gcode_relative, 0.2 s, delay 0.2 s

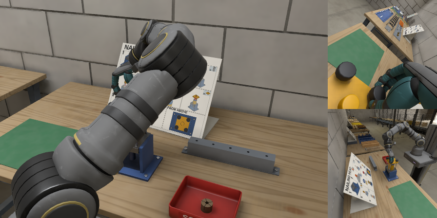R 525 148 221, 0 -1 -100, 14 99 -1, 20, tips 12 22 105, 20 55 106, 5 55 105. Base. Camera -177 -264 605, 82 33 -47, 38 -93 0

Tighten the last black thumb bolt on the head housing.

G91 G1 X-1.1 Y-1.0 Z-1.2 A-0.4 B0.2 C-21.8 S5.2
